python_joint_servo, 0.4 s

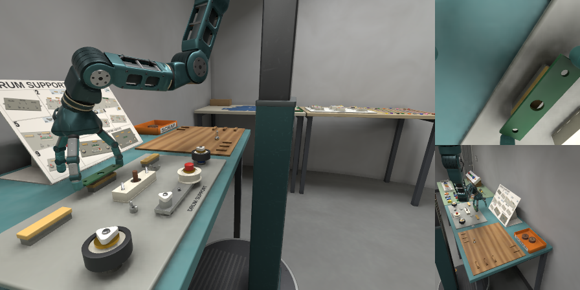R joints -69 19 75 -36 -77 -114, 292 388 38, -1 -1 -100, -99 -11 1, 136, tips 0 -81 153, 64 37 154, -64 37 155. Torso joints 824. Base. Camera -168 720 234, 33 -90 -28, -94 -34 -1
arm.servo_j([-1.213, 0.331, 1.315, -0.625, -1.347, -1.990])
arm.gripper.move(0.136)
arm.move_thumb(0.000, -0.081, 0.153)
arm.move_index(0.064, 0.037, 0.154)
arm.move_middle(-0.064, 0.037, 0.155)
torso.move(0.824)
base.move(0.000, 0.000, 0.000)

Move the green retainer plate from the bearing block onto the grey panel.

arm.servo_j([-1.211, 0.333, 1.278, -0.633, -1.312, -1.966])
arm.gripper.move(0.135)
arm.move_thumb(0.000, -0.080, 0.153)
arm.move_index(0.063, 0.037, 0.155)
